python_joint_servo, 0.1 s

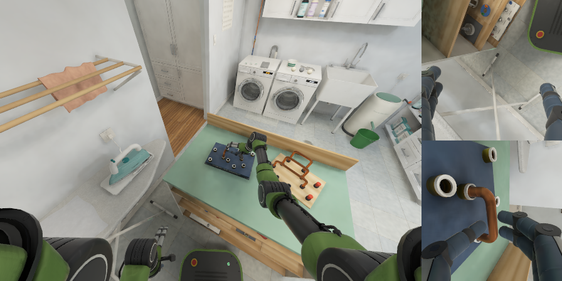R joints 3 37 52 19 -82 -73, 734 -101 949, 31 81 -50, 18 47 87, 15, tips 0 -15 144, 12 16 146, -12 16 146. L joints 1 -53 141 0 -102 2, 181 225 912, 44 3 -90, -90 -5 -44, 126, tips 0 75 145, 12 -74 147, -12 -74 147. Torso joints 706. Base. Camera 112 3 1711, 68 2 -74, 4 -100 0
right.servo_j([0.047, 0.639, 0.906, 0.335, -1.432, -1.277])
right.gripper.move(0.015)
right.move_thumb(0.000, -0.015, 0.144)
right.move_index(0.012, 0.016, 0.146)
right.move_middle(-0.012, 0.016, 0.146)
left.servo_j([0.025, -0.924, 2.466, 0.006, -1.781, 0.031])
left.gripper.move(0.126)
left.move_thumb(0.000, 0.075, 0.145)
left.move_index(0.012, -0.074, 0.147)
left.move_middle(-0.012, -0.074, 0.147)
torso.move(0.706)
base.move(0.000, 0.000, 0.000)

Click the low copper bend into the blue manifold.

right.servo_j([0.106, 0.538, 1.110, 0.331, -1.517, -1.202])
right.gripper.move(0.026)
right.move_thumb(0.000, -0.021, 0.145)
right.move_index(0.012, 0.021, 0.146)
right.move_middle(-0.012, 0.021, 0.146)
left.servo_j([0.025, -0.925, 2.466, 0.006, -1.780, 0.032])
